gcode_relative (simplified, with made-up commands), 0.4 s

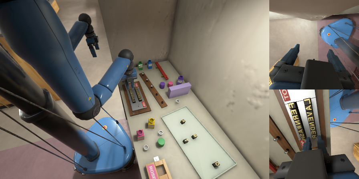R 346 -61 55, 0 0 -100, -94 34 0, 23. L 299 329 143, 1 1 -100, -56 -83 -1, 94. Base. Camera 91 -536 629, 34 57 -75, 82 -57 -6

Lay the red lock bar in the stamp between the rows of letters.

T1 G91 G1 X58.8 Y-10.3 Z5.4 A0.0 B0.0 C-0.5 S31.8
